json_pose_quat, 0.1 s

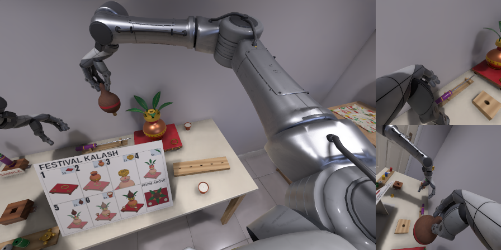R 719 32 1139, 0 0 -100, 57 82 0, 16, tips 16 35 134, 25 67 135, 7 68 135, -12 63 131. L 800 292 925, -21 -33 -92, -92 38 8, 79, tips 11 -3 134, 25 -98 136, 6 -99 135, -12 -99 131. Base. Head -26 42. Camera 133 -36 1398, 66 -33 -67, -44 -90 0
{"right": {"position": [0.719, 0.032, 1.139], "rotation": [0.001, -0.298, -0.954, -0.002], "gripper": 0.016, "thumb": [0.016, 0.035, 0.134], "index": [0.025, 0.067, 0.135], "middle": [0.007, 0.068, 0.135], "ring": [-0.012, 0.063, 0.131]}, "left": {"position": [0.800, 0.292, 0.925], "rotation": [0.184, 0.553, -0.809, 0.076], "gripper": 0.079, "thumb": [0.011, -0.003, 0.134], "index": [0.025, -0.098, 0.136], "middle": [0.006, -0.099, 0.135], "ring": [-0.012, -0.099, 0.131]}, "base": [0.000, 0.000, 0.000], "head": [-0.455, 0.733]}

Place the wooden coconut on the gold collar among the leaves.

{"right": {"position": [0.729, -0.027, 1.154], "rotation": [0.002, -0.315, -0.949, 0.003], "gripper": 0.001, "thumb": [0.016, 0.050, 0.129], "index": [0.024, 0.058, 0.132], "middle": [0.007, 0.063, 0.133], "ring": [-0.012, 0.064, 0.131]}, "left": {"position": [0.800, 0.293, 0.925]}, "base": [0.000, 0.000, 0.001], "head": [-0.453, 0.733]}
